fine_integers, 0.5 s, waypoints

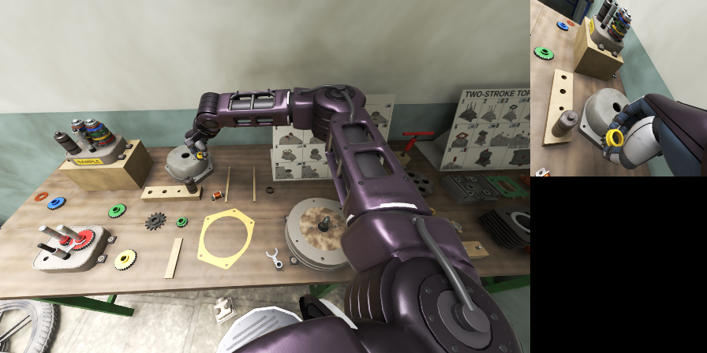R 604 -72 163, 0 0 -100, 92 40 0, 20, tips 12 21 105, 20 54 105, 5 55 105, -8 34 48, -18 35 43. Base. Head -29 49. Camera 120 -39 561, 58 -31 -75, -48 -88 0
60407,-7219,16254,17177,26304,-3,2049,1246,2138,10467,2024,5430,10541,489,5464,10513,-819,3412,4789,-1834,3494,4293,0,0,0,-4975,8492

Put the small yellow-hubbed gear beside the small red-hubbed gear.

60228,-6707,16548,17026,26395,-4,562,1576,4843,9460,1784,3968,10045,460,4169,9981,-824,3429,4766,-1801,3466,4337,-8,30,1,-4969,8492
